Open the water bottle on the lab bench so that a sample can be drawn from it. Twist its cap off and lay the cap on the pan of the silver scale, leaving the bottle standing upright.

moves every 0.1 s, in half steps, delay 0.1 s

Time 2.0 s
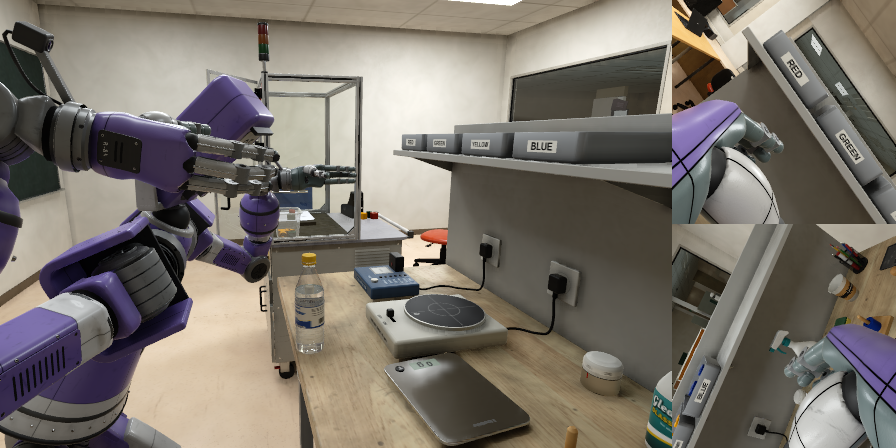C512 R470501366558503581578529444096t515488623i521606624m504606625r487607622e404562317 L502522515580498441441503420096t515512623i521394624m504394625r487393622e433595545

hold
R498494499e492496501 L500494500
R497482500e478480504 L497478500e507484492
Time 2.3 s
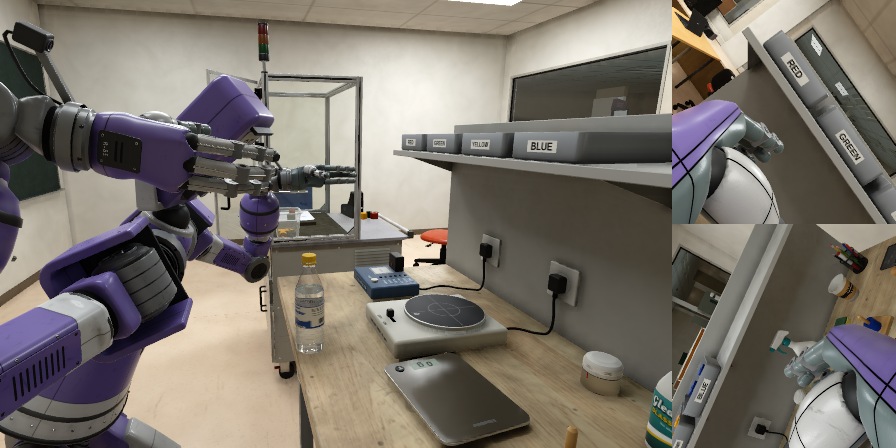C512 R470501366558503581578529444096t515488623i521606624m504606625r487607622e404561317 L502522515580498441441503420096t515512623i521394624m504394625r487393622e433595545

R496464499e472462505 L496462499501500498500e509470487
R496452499500500497500e475450502 L497450500e511458488
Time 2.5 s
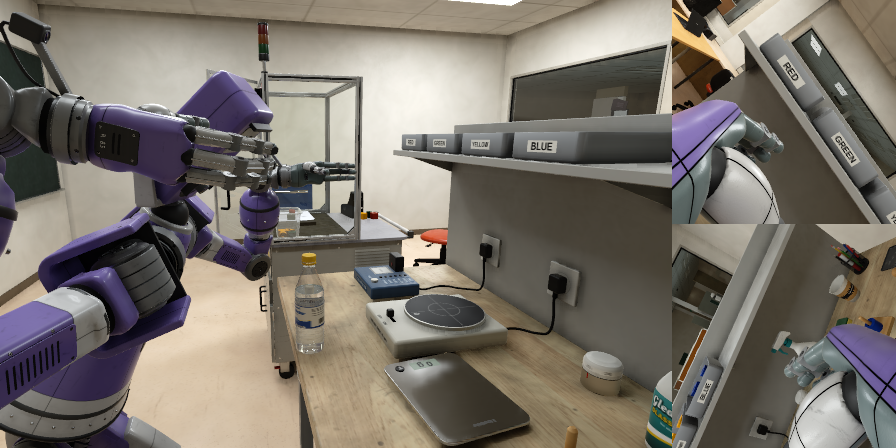C512 R470497366558503581578528444096t515488623i521606624m504606625r487607622e401557318 L501518515580497440441503420096t515512623i521394624m504394625r487393622e434592544

R498444499e480442501 L500442500e514448491
R500448500e483444498 L498446499e509452489
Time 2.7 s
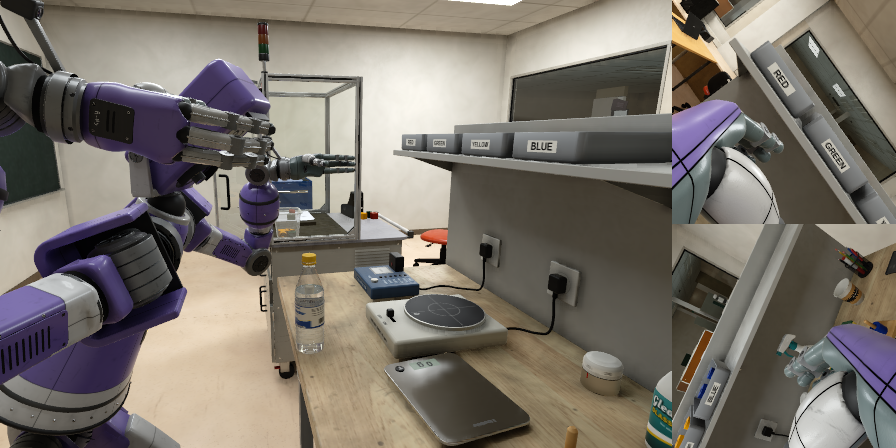C512 R469491366558503581578528444096t515488623i521606624m504606625r487607622e398551318 L501511515580497440441503420096t515512623i521394624m504394625r487393622e436586543

R500456500e484450500 L498456499e502460486
R500458500e482452500 L502460501e499464483
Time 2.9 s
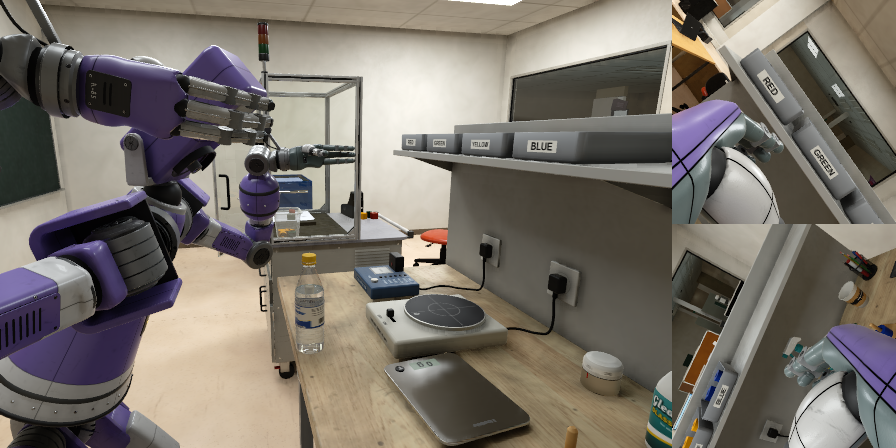C512 R469486366558503582578528444096t515488623i521606624m504606625r487607622e397545318 L501506515580497440441504420096t515512623i521394624m504394625r487393622e436582541

R502464501e477452501 L504466501e494470479
R506482502500500503500e475464502 L504486501499500502500e489486477
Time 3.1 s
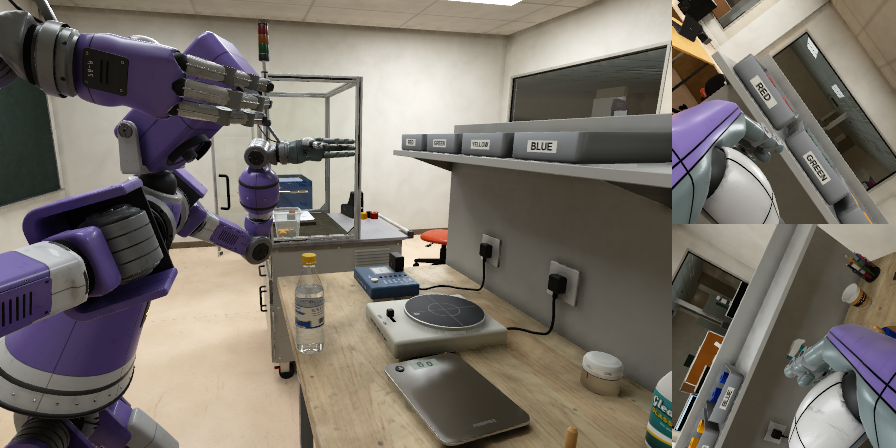C512 R470481366558503582578528444096t515488623i521606624m504606625r487607622e395540318 L501502515580497440441503420096t515512623i521394624m504394625r487393622e436578539

R507496501e482482503 L504500501e493500483
hold
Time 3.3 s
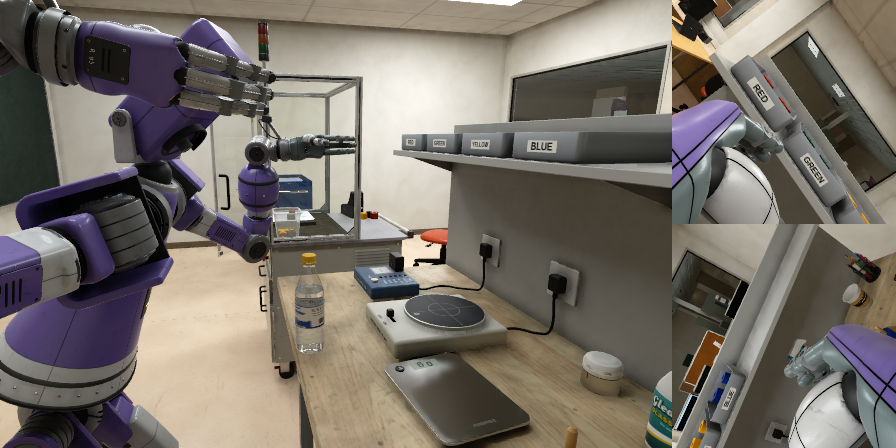C512 R470481366558503582578529444096t515488623i521606624m504606625r487607622e392538318 L502502516580497441441503420096t515512623i521394624m504394625r487393622e434578537

hold
L498496499
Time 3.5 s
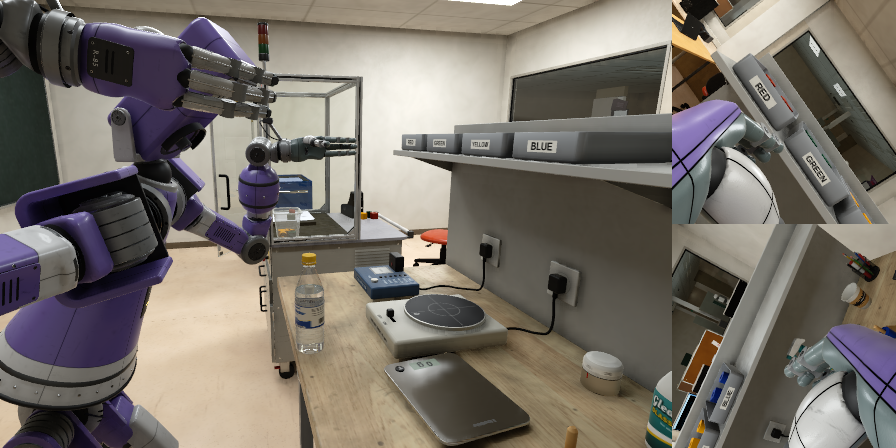C512 R471481366558503582578529444096t515488623i521606624m504606625r487607622e392538318 L502503516580498441441503420096t515512623i521394624m504394625r487393622e435578537

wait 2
Ri501500500r500494501
Ri502500500m501500500r500467498
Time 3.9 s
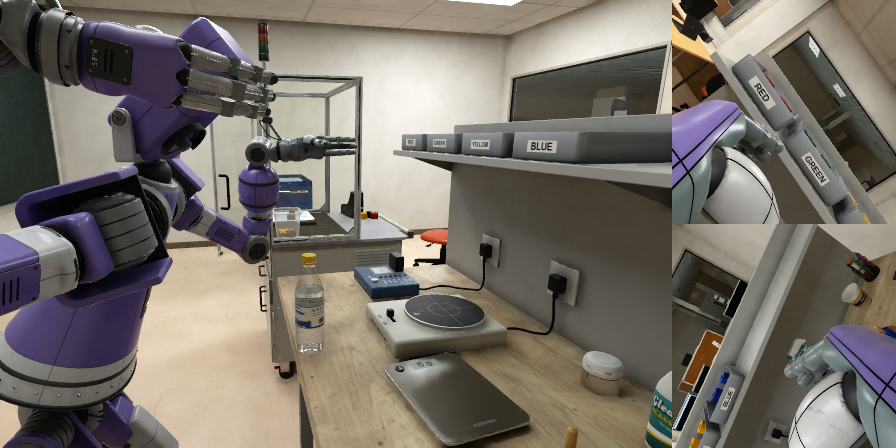C512 R471481366558503581578529444096t515488623i521606624m504606625r487607622e392538318 L502502515580498441441503420096t515512623i521394624m504394625r487393622e435578537

Rm502500500r502438474
Ri502500500m502500500r502444453
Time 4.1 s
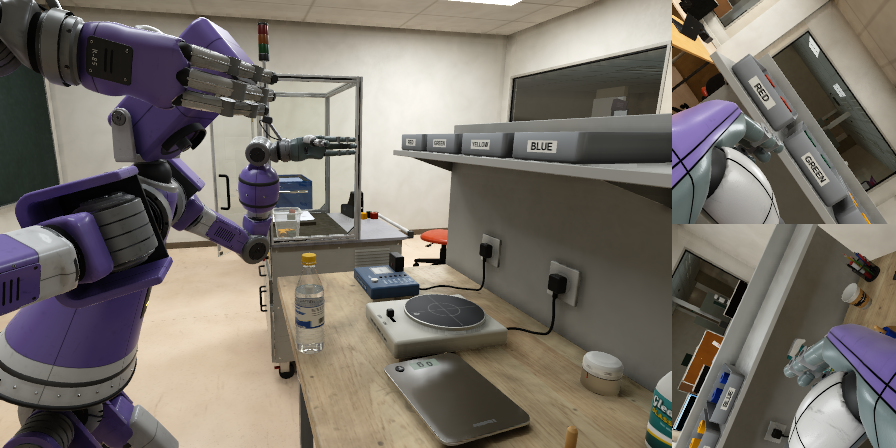C512 R471481366558503581578529444096t515488623i522605624m504606625r487586622e392538318 L502502515580498441441503420096t515512623i521394624m504394625r487393622e435578537

Rr504469450
Rr502492472
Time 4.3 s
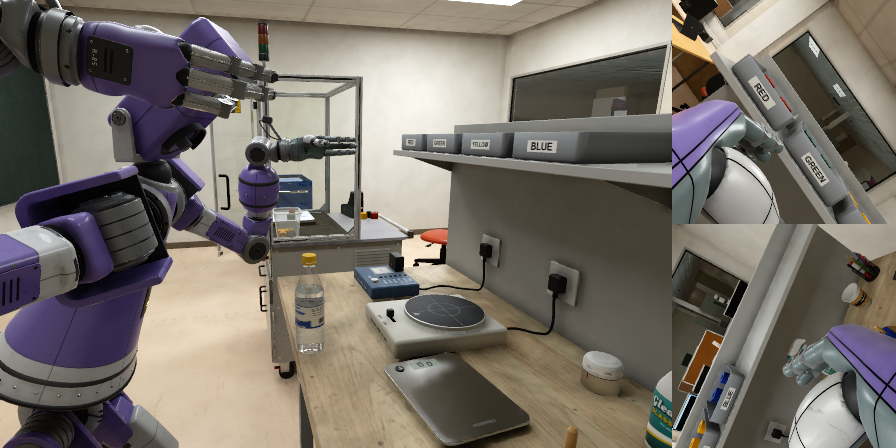C512 R471481366558503581578529444096t515488623i523605624m506606625r490542588e392538318 L502502515580498441441503420096t515512623i521394624m504394625r487393622e435578537

hold
Rr500500495
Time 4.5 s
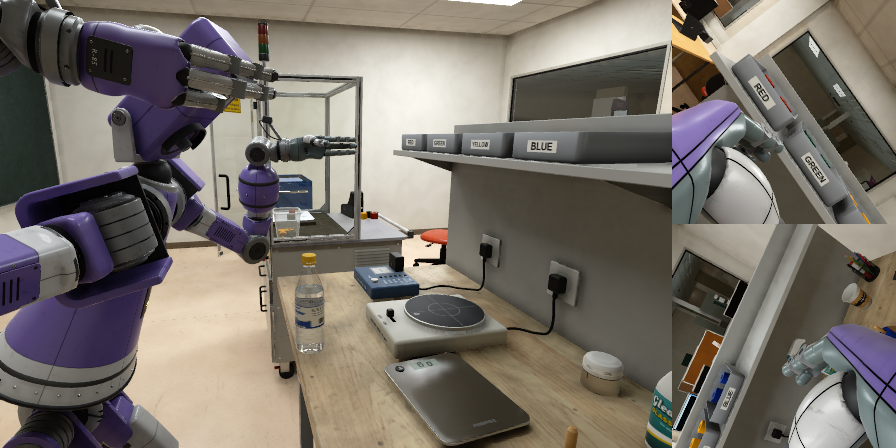C512 R471481366558503581578529444096t515488623i524605624m506606625r490540571e392538318 L502502515580498441441503420096t515512623i521394624m504394625r487393622e435578537

R509504505499496502500t500505501i500492501m500495500 L497508497500502500500
R532510515496488507500t500510501i500486501m500489500 L494522492502506501500
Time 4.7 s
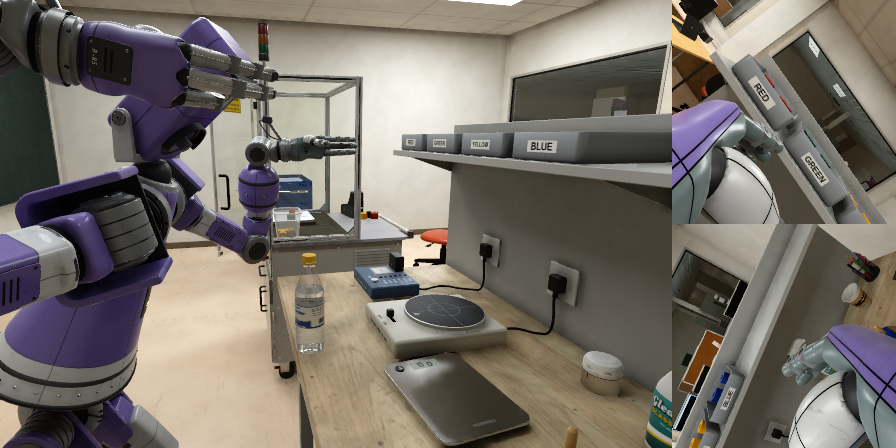C512 R471481366558503582578529444096t515488623i524605624m506606625r490540568e393537318 L502502515580497440440503420096t515512623i521394624m504394625r487393622e434579537

R553516528491480513500t500511501i500486501m500488500 L492538488503510503500
R565524538488476516500t500513500i500489500m500488500 L490548484503512503500
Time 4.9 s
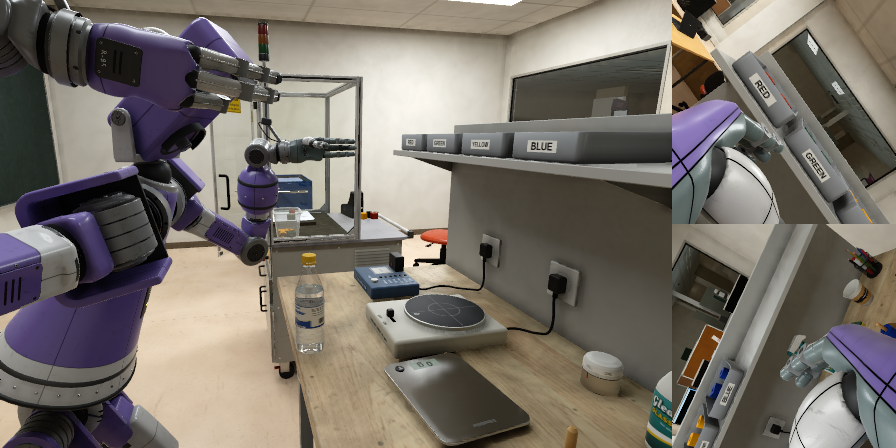C512 R475482368553507585580530448087t515495624i524594626m506599625r490540566e398535316 L501505514579498438438503421096t515512623i521394624m504394625r487393622e431582536

R567532551486474519500t500512500i500489500m500488500 L487556481503514503500
R563538558486476522500t500513500i500489500m500488500 L484558478506516502500
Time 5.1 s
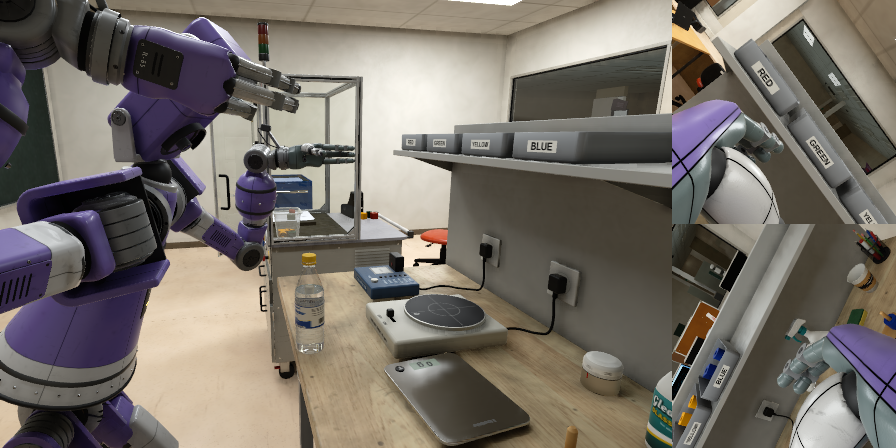C512 R481486373544514589582533454073t515502624i524588626m506592625r490540566e406531315 L499511512576500435435503424096t515512623i521394624m504394625r487393622e427586534

R557544566483478525500t500506500i500496500m500489500 L486562477506518502500
R549546572480480525500t500505500i500496500m500495500 L486562477505520504500
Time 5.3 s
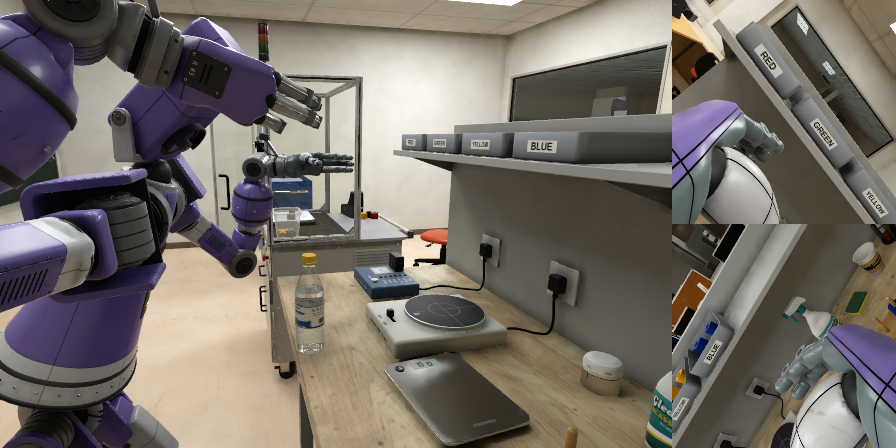C512 R488490380534523591583538460058t515510624i524581626m506584625r490540566e417527314 L497518510572502430430504429096t515512623i521394624m504394625r487393622e421591532

R541552578479482524500t500504500m500496500 L486564477505520504500
R534556583478486526500e670510534 L487564475505520504500
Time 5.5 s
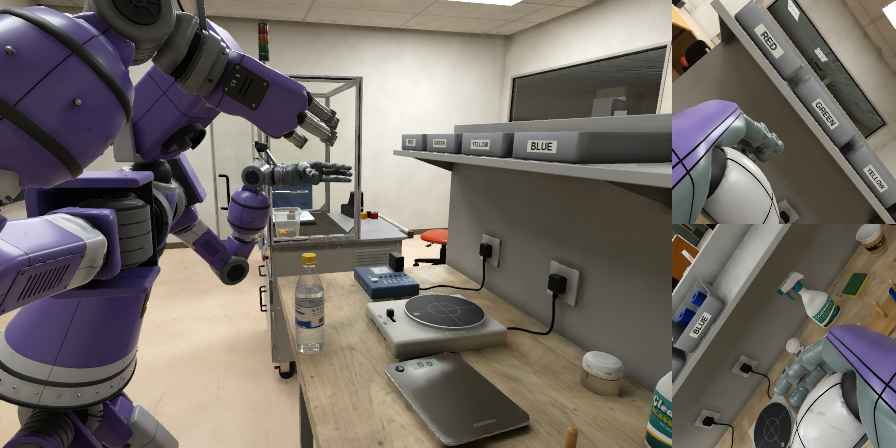C512 R492496387524533591582543463054t515511624i524580626m506580625r490540566e431526315 L496524507566504425425504434096t515512623i521394624m504394625r487393622e415595530

R526558586475490526500t500505500i500497500m500496500r500500499e679514556 L488564474505520504500
R518558585475494526500t500501500i500500499m501500500e655504572 L488562474506522502500
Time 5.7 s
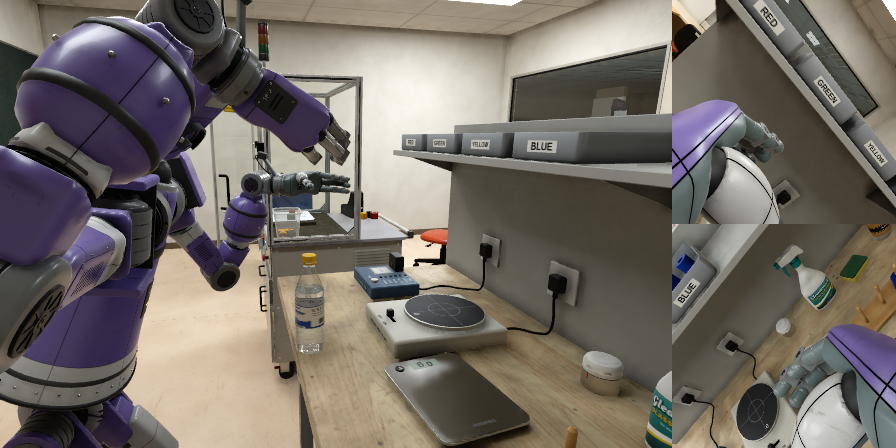C512 R495502396516542589579548463050t515514624i524579626m506579625r490540566e450528321 L494531504561506421420504440096t515512623i521394624m504394625r487393622e409598527

R511558587472496526500m500501500e625490575 L488564474507522504500
R503556585470498525500i500501500e596470573 L487562473506522505500
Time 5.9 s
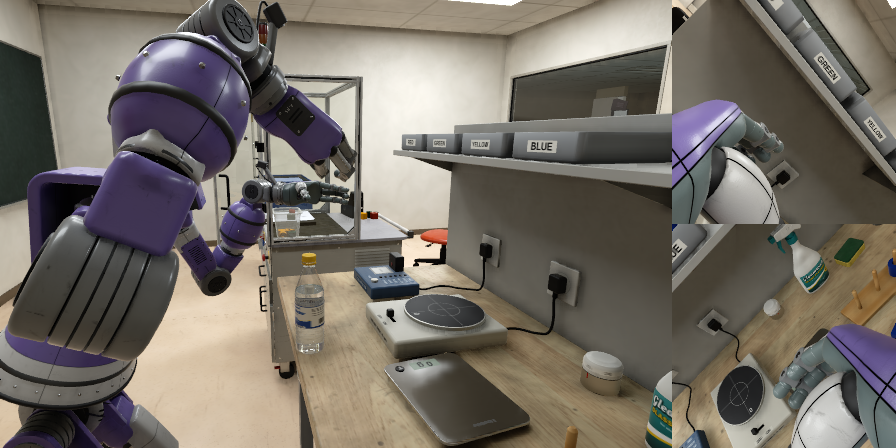C512 R497510405510552585575552459047t515515624i524578625m506578625r490540566e464527329 L493539501554509416416505446096t515512623i521394624m504394625r487393622e404600525

R498552581472500523500r500500501e570456566 L490558472506522505500
R495554578472504523500e558448564 L492560469507524504500
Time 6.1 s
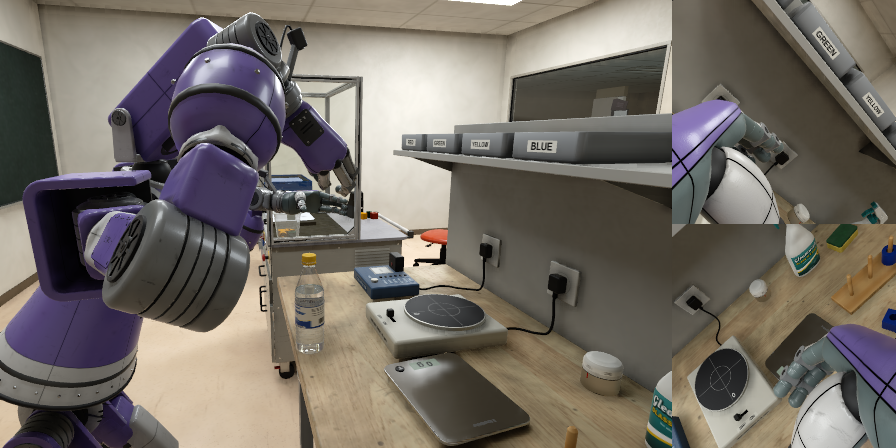C512 R497516414504562578571554454049t515515624i524579625m506579625r490540566e472523336 L491545497547512412412504453096t515512623i521394624m504394625r487393622e400601524

R492550573470506522500e546442566 L492556469507524504500e483500493
R490548569469508520500e539438571 L492554469506524505500e487504491
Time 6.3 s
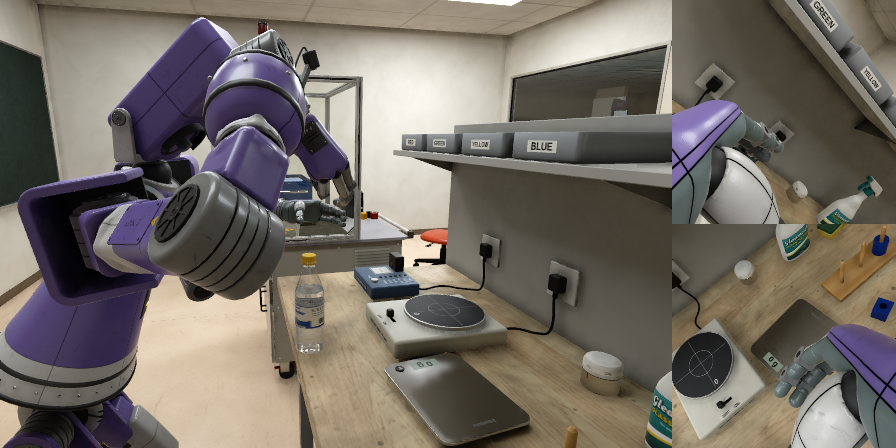C512 R496522422500570571565554447049t515515624i524579625m506579625r490540566e477516343 L490552494539515409408505462096t515512623i521394624m504394625r487393622e397602523

R487546563469510520500e533440574 L494552471506524505500
R486540562470510519500e528442578 L497546470506524502500
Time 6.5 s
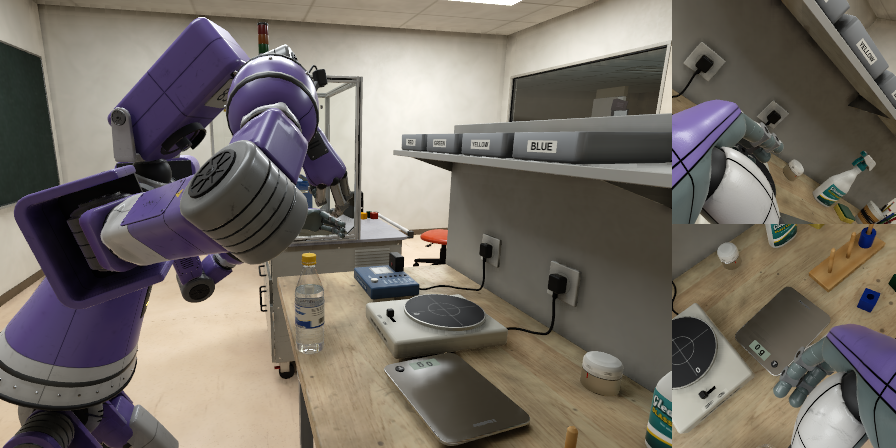C512 R495527429496578562559552438049t515515624i524578625m506579625r490540566e481510352 L489558490530517406405503470096t515512623i521394624m504394625r487393622e396603522

R484538558470510519500e518438582 L498544472507522504500
R482538556469512518500e511438584 L499540470506522505500
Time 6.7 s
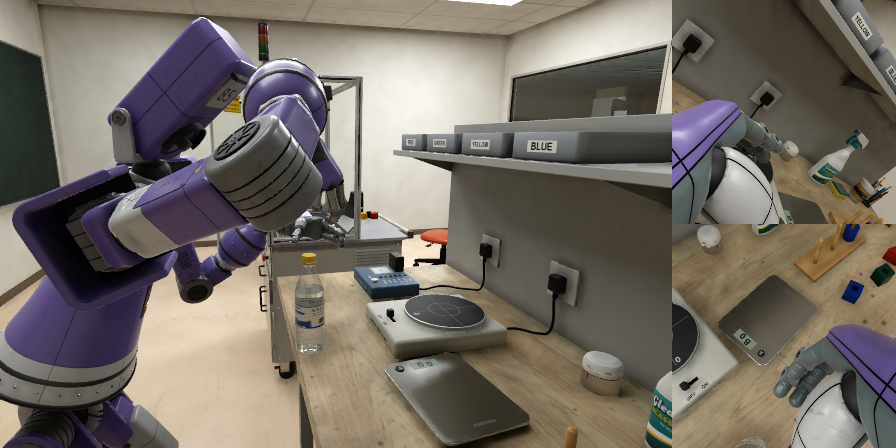C512 R493532435492584553553549430049t515515624i524578625m506579625r490540566e483503361 L488563487521520404402503479096t515512623i521394624m504394625r487393622e396603522

R483534549470512516500e506446585 L501534474506520505500
R485530545473512513500e501454584 L501528477506518502500
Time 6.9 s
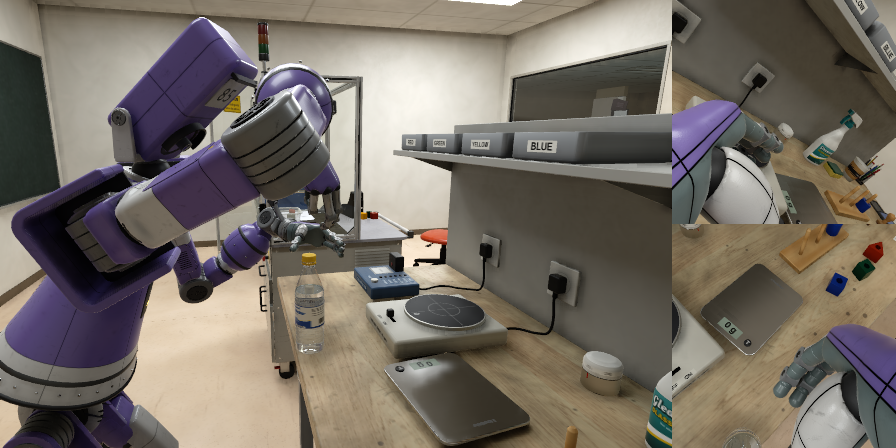C512 R491536441489589543546543423049t515515624i524578625m506579625r490540566e484497370 L488567484513522403401502487096t515512623i521394624m504394625r487393622e398602522

R486524538475512513500e496460574 L502522480506516502500
R488518529481510510500e491466562 L502518483503514503500
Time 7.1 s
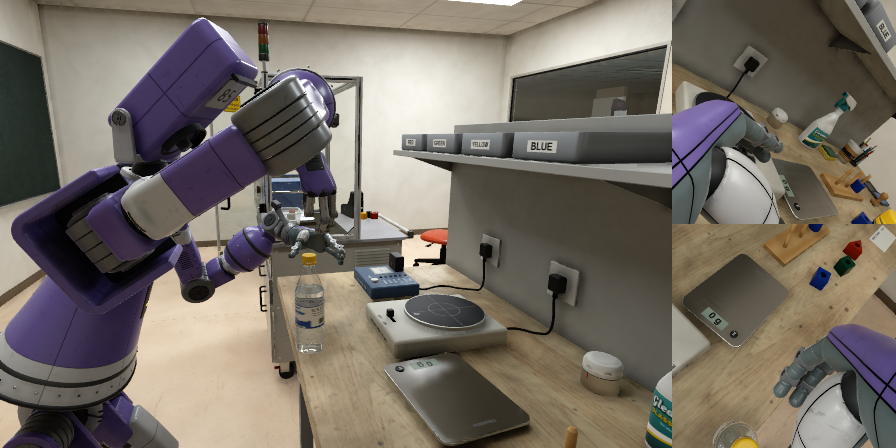C512 R489539445486593535541537417049t515515624i524578625m506579625r490540566e484493378 L488570482507524403400501493096t515512623i521394624m504394625r487393622e399602523

R493512517486508507500e491476540 L501512487503510503500
Re495488517
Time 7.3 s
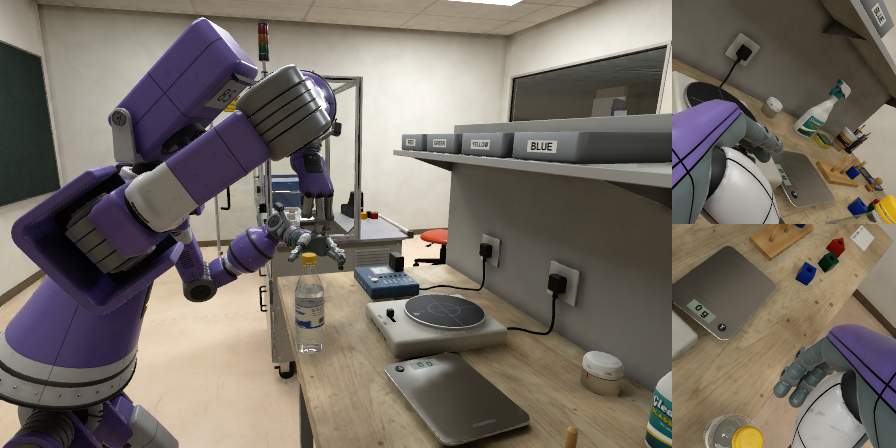C512 R488541447484594529536533413049t515515624i524578625m506579625r490540566e483490383 L488572480502525403400500498096t515512623i521394624m504394625r487393622e400602523

R499500502
hold
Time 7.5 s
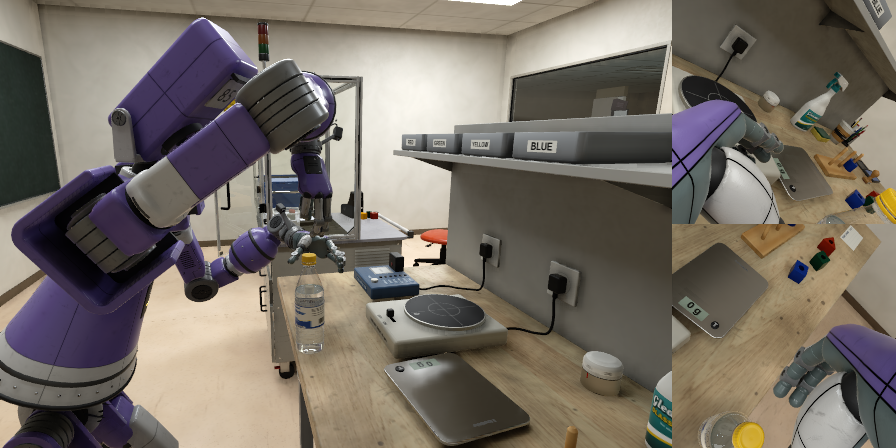C512 R488541448484595527535531412049t515515624i524578625m506579625r490540566e483489384 L488572480501526403400500499096t515512623i521394624m504394625r487393622e400602523

hold
R499502502498500499500 L495510475t500496501i500505501m500505500r500505500
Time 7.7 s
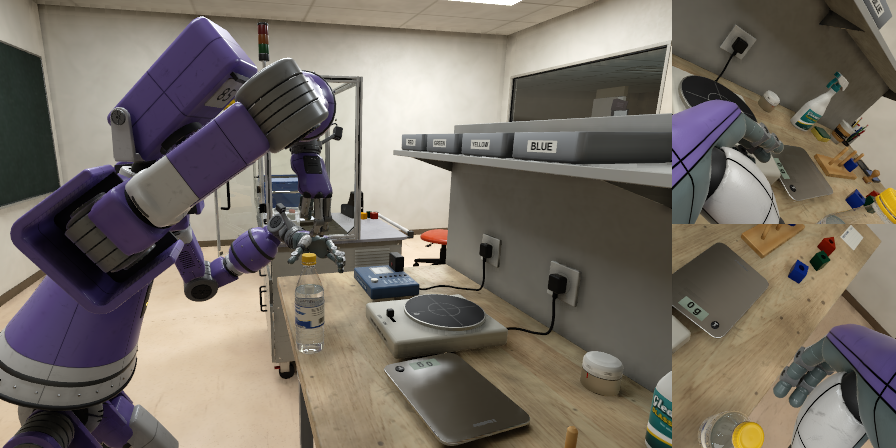C512 R488541448484595527535532412049t515515624i524578625m506579625r490540566e483489384 L488572480501526403400500499096t515512623i521394624m504394625r487393622e400602523

R496506502497500497500 L491520447
R496508502494500498500 L489526427i500505501m500505500r500505500
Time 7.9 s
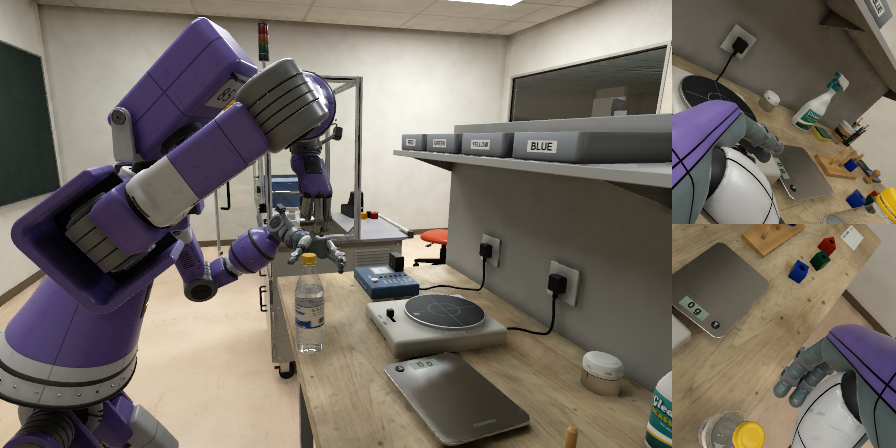C512 R488542448484595527535531412049t515515624i524578625m506579625r490540566e483489385 L487574476500526403400499499096t515510624i521397625m504396625r488396622e399603520

R496508502494500498500 L492528418t500493500i500506500m500505500r500505500
R495510503494500498500 L494528415t500494500m500505500r500505500
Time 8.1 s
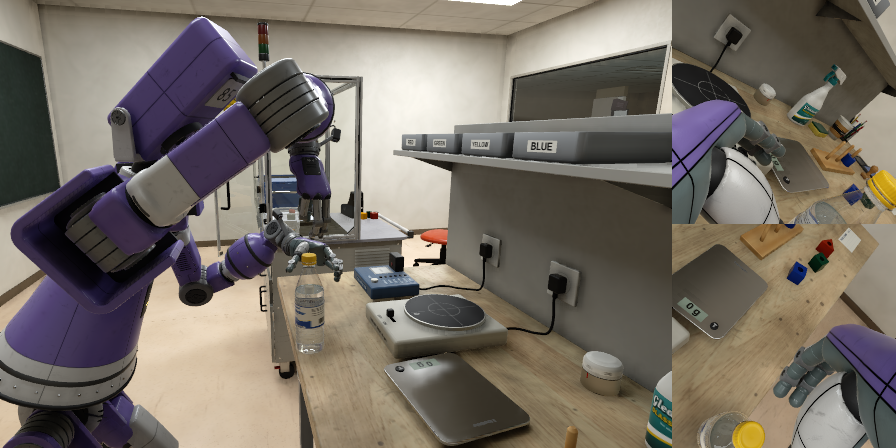C512 R487543448485596525535528411049t515515624i524578625m506579625r490540566e483489386 L486576468501526403400499499093t515508624i521400625m504399625r488399622e397605516

R495510503495500496500 L495526418t500494500i500504500m500505500r500505500
R495510503494500495500 L495522427t500495500i500505500m500505500r500505500e494518449
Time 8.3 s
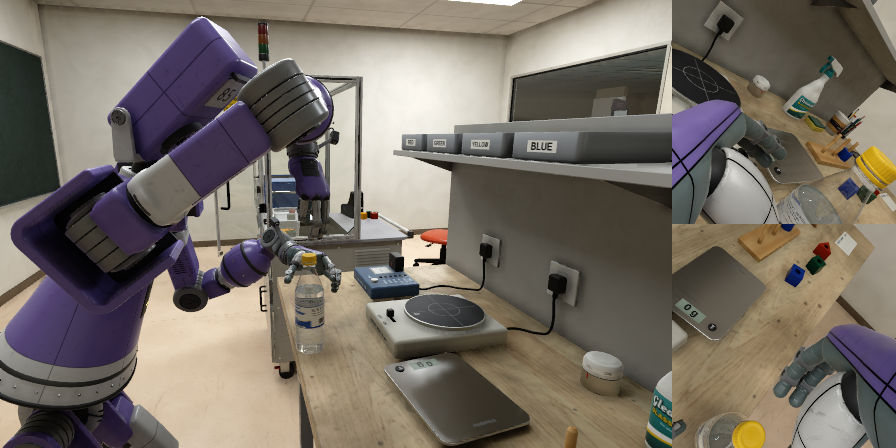C512 R487544448486596523536526410049t515515624i524578625m506579625r490540566e483489387 L485579459501526403400499499084t515503624i521405625m504403625r488402622e397607511

R495510503493500496500 L499518438t500494500i500505500m500505500r500505500
R496510505493500496500 L498514451t500494500m500505500r500505500
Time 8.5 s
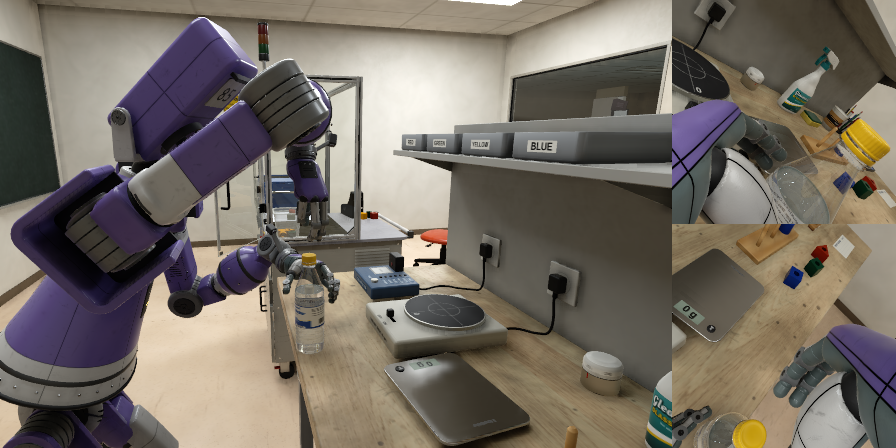C512 R486545449488597520536523410049t515515624i524578625m506579625r490540566e483489389 L485582451501526403400500499079t515500624i521407625m504405625r488405622e396609505

R497510503493500496500 L499510465t500494500i500505500m500505500r500505500
R496512505494500495500 L500504479t500494500i500505500m500505500r500505500
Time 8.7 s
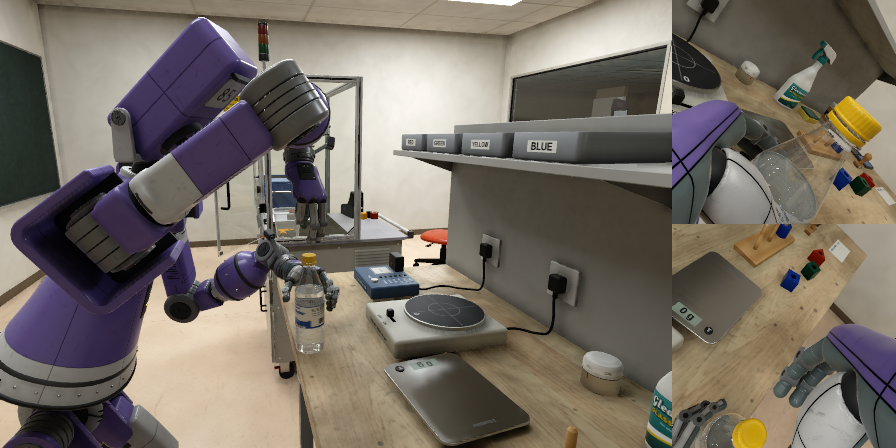C512 R486546449489598518536521409049t515515624i524578625m506579625r490540566e483489391 L485583446501526403400500499072t515496624i521410625m504409625r488408622e396610503

R496512505494500495500 Lt500495500i500505500m500505500r500505500
R496512505493500496500 L500500500t500495500i500505500m500505500r500505500
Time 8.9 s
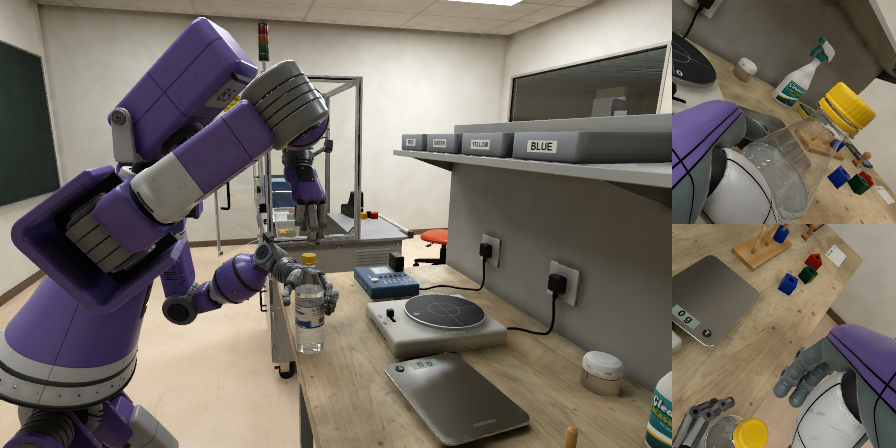C512 R486547449491598516537518409049t515515624i524578625m506579625r490540566e483488393 L485583444501526403400500499065t515493624i521413625m504412625r488411622e396610502

R496510502491500495500 Lt500495500i500505500m500505500r500505500
R496510502493500496500 Lt500495500i500505500m500505500r500505500
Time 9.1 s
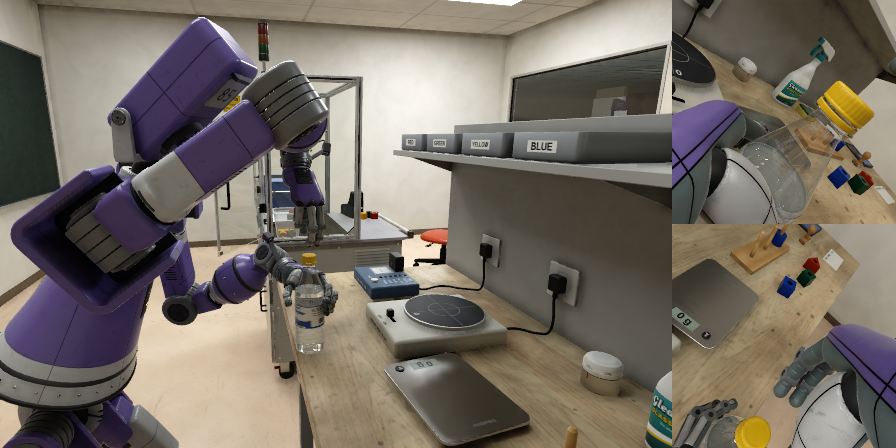C512 R485549450493599513537515408049t515515624i524578625m506579625r490540566e483488395 L485583444501526403400500499060t515490624i521416625m504415625r488414622e396610502

R497508503493498496500 Lt500496500i500505500m500505500r500505500
R499508502493500496500 Lt500496500i500505500m500505500r500505500
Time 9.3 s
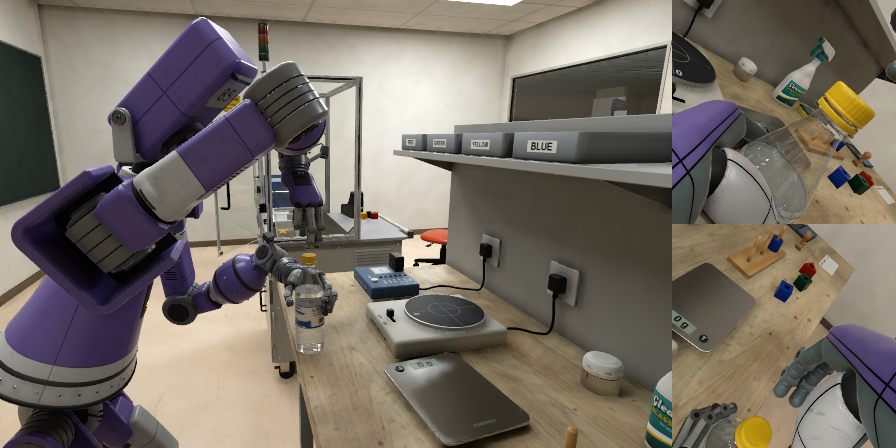C512 R485550450494599510537511408049t515515624i524578625m506579625r490540566e482488397 L485583444501526403400500499054t515487624i521419625m504418625r488417622e396610502

R499508502494500495500 Lt500496500i500505500m500505500r500499500
R499508502495500496500 Lt500496500i500505500m500505500r500499500
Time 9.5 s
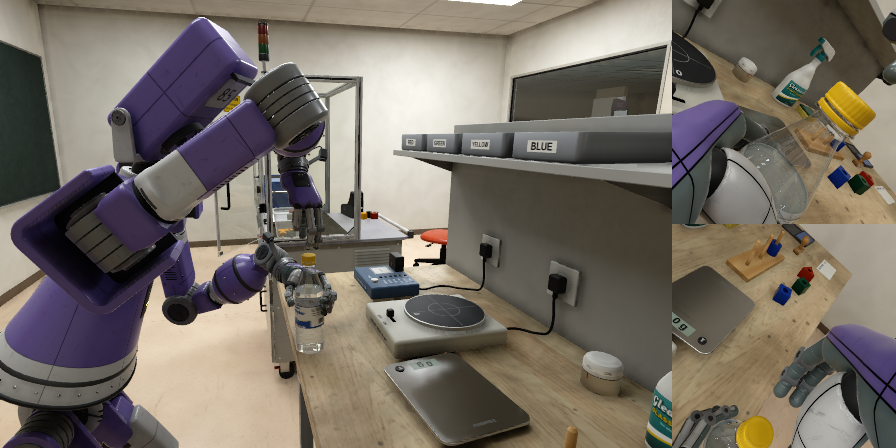C512 R485550450496600507538508408049t515515624i524578625m506579625r490540566e482488398 L485583444501526403400500499048t515485624i521422625m504421625r488419622e396610502

R499506502494500498500 Lt500496500i500502500m500505500
R499506502494500498500 Li500499500m500505500
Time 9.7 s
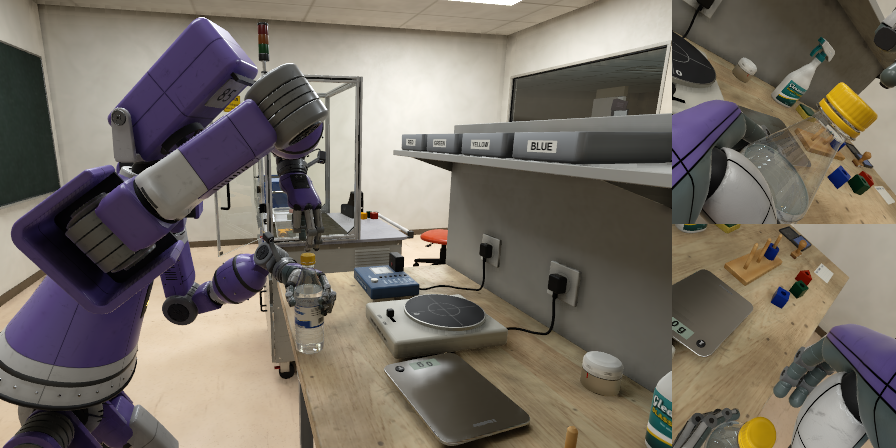C512 R485551450497600505538506408049t515515624i524578625m506579625r490540566e482488400 L485583444501526403400500499044t515483624i521424625m504424625r488418622e396610502

R499506502 Lt500502500i500499500m500505500
R499506502497500497500 L500504500m500505500
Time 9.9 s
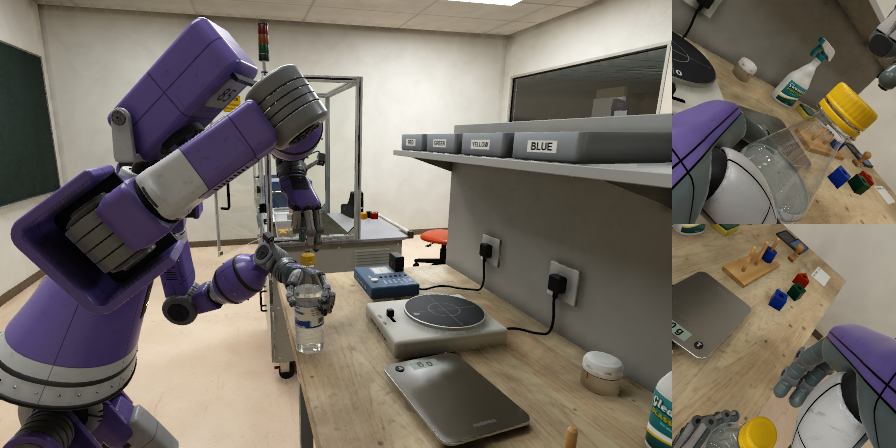C512 R485552450498600503538504408049t515515624i524578625m506579625r490540566e482489401 L485583444501526403400500499042t515482624i521423625m504426625r488418622e396610502

R499504502495500496500 L500508500t501486498i500510499m500503499r500502500
R499504502 L500512500t502469492i500518496m500507497r500504500
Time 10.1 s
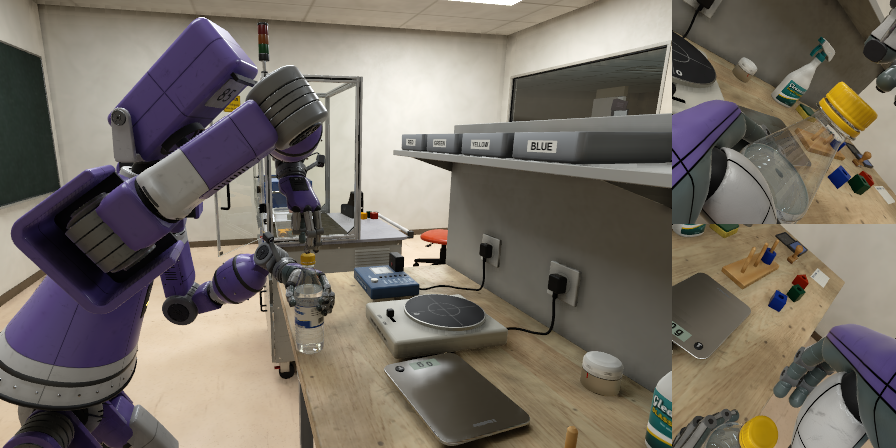C512 R485553450499600502538502408049t515515624i524578625m506579625r490540566e482489402 L485584444501526403400500499043t515484624i521423625m504428626r488418622e396610502

R499504502497500497500 L500512500t504458485i499524494m500511496r500506499
Lt502465487i499522494m500512495r500506499
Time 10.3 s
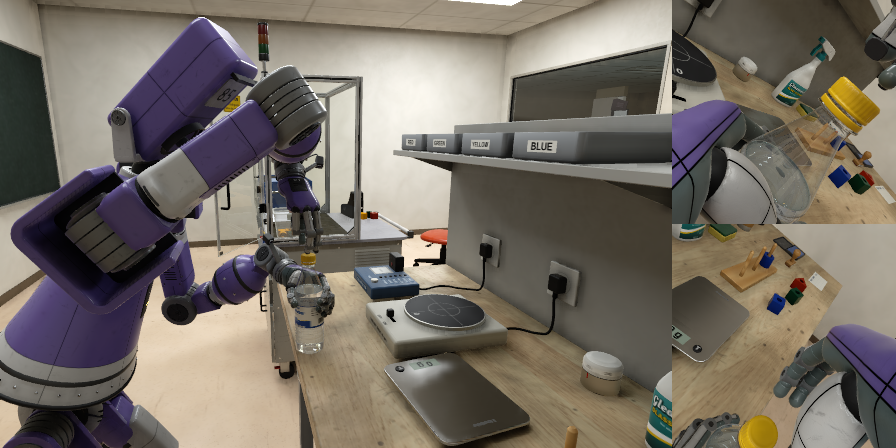C512 R484553450500600501538501408049t515515624i524578625m506579625r490540566e482489403 L485584444501526403400500499032t517475623i522428624m504429625r488420622e396610502

L500510503t501467488i499522494m500514495r500507499
Lt501469489i499521495m500514495r500507499
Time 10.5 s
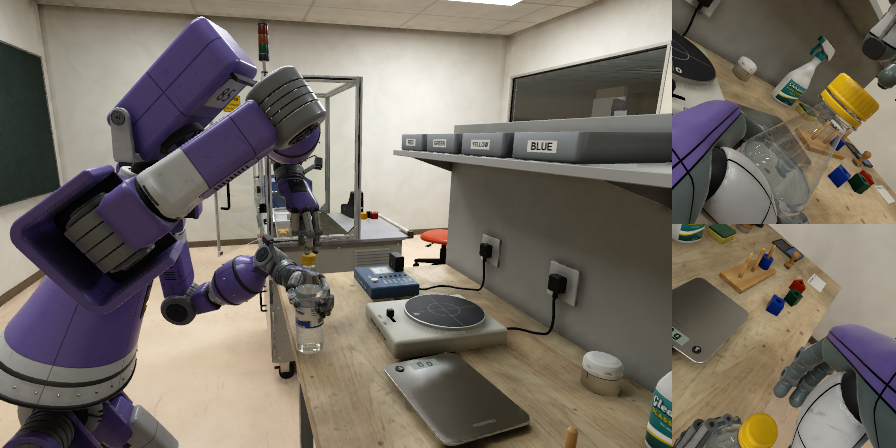C512 R484553450501600500538500408049t515515624i524578625m506579625r490540566e482489403 L485585444501526403400500499027t518472622i521430623m504430624r488421621e395610502

hold
R502502501t500503500i500497500m500497500
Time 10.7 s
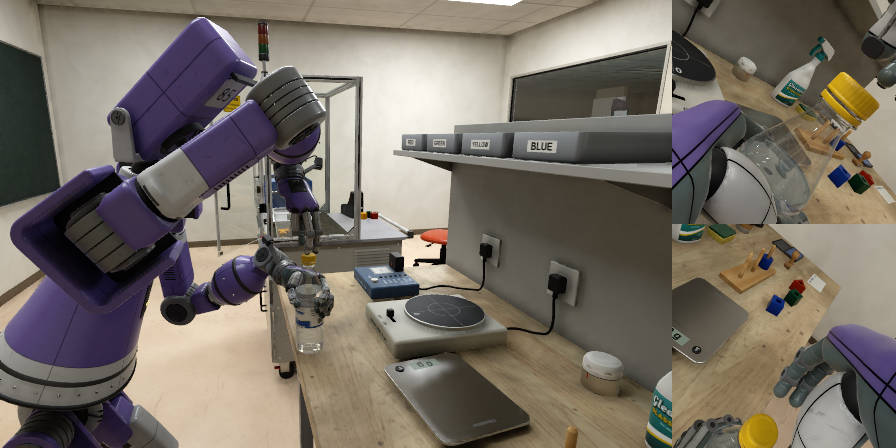C512 R484553450500600500538500408049t515515624i524578625m506579625r490540566e482489403 L485585444501526403400500499027t517473622i522431623m504431624r488423621e395610502

R503512503t500505500i500495500m500495500
R506522505i500495500m500495500
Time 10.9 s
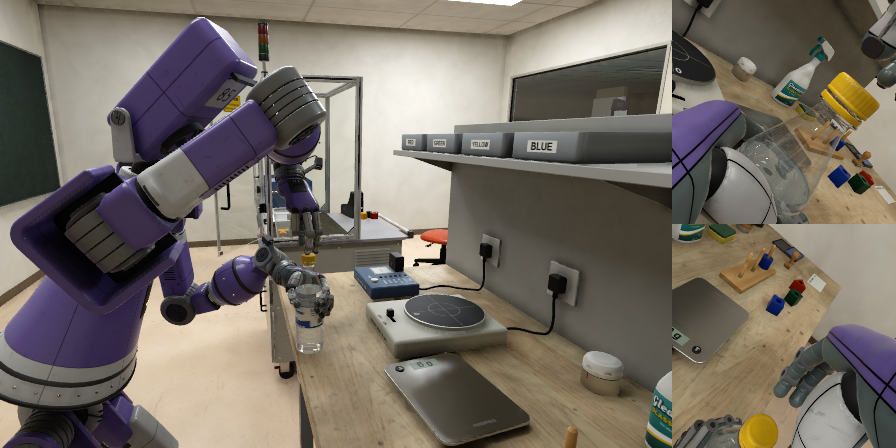C512 R485554450500600500538500408047t515516624i524577625m506578625r490540566e482489403 L485585444501526403400501499027t517473622i522431623m504431624r488423621e395610502

R506524505t500504500i500495500m500495500 Lt500468488i499519495r500506499
R503522503t500504500i500495500m500495500e502506507
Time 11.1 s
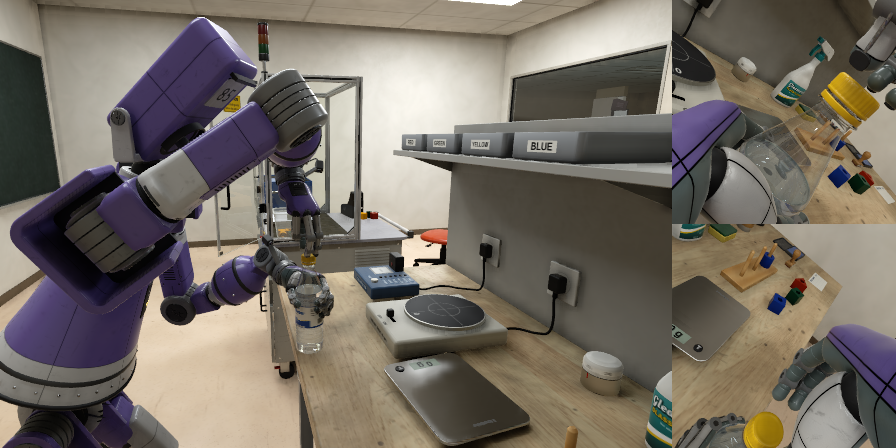C512 R485556451500600500538500408040t515519624i524574625m506574625r490540566e483491404 L485585444501526403400501499027t518473622i522431623m504431624r488423621e395610502

R502516501t500504500i500495500m500495500e500502503
R502508501t500504500i500495500m500495500e500502503
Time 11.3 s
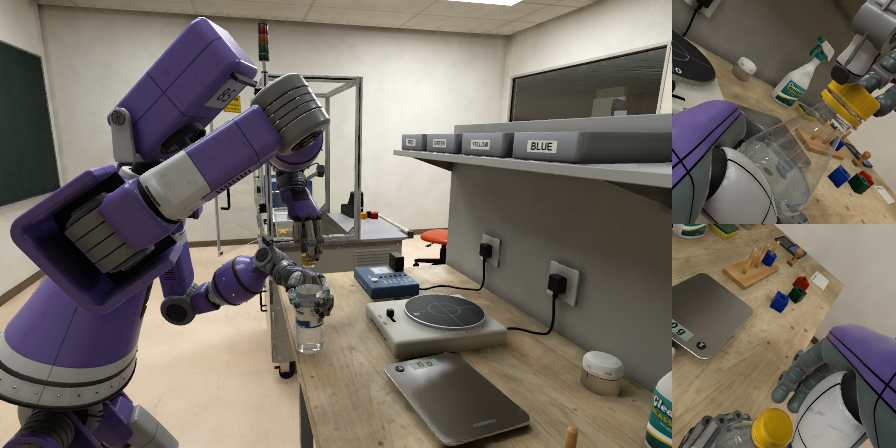C512 R485559451500600500538500407035t515521624i524571625m506571625r490540566e483491405 L485585444501526403400500499026t517473622i522431623m504431624r488423621e395610502

Rt500504500i500495500m500495500e502502501
R500502500t500504500i500495500m500495500
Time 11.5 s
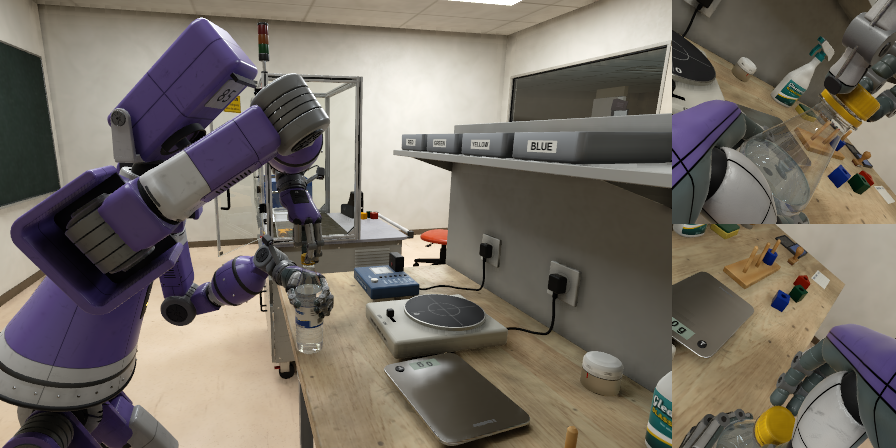C512 R485559451500600500538500408030t515523624i524568626m506568625r490540566e483491405 L485585444501526403400500499026t517473622i522431623m504431624r488423621e395610502

Rt500504500i500499500m500499500 Lt499469488i498518496
Rt500507499i499496499m500496499r500500499
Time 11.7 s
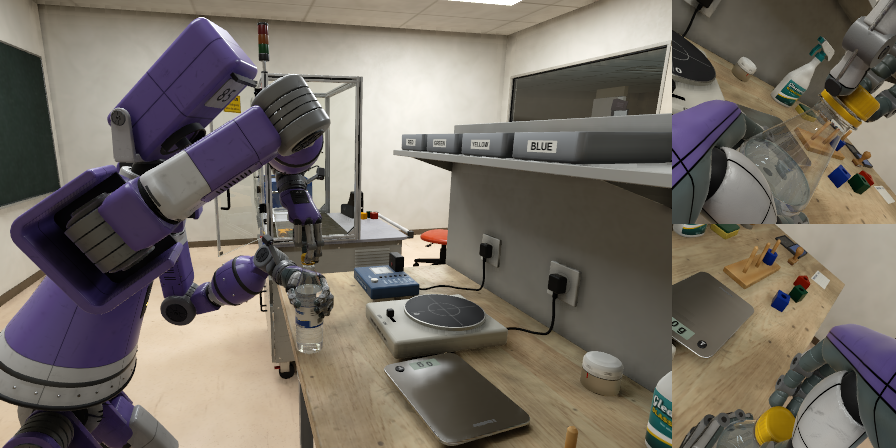C512 R485559451500600500538500408027t516524625i524566626m506567626r490540566e483491404 L485585444501526403400500499026t517473622i522431623m504432624r488423621e395610502

Rt501523493i498489496m500489495r500500497
Rt503536485i497481493m499482492
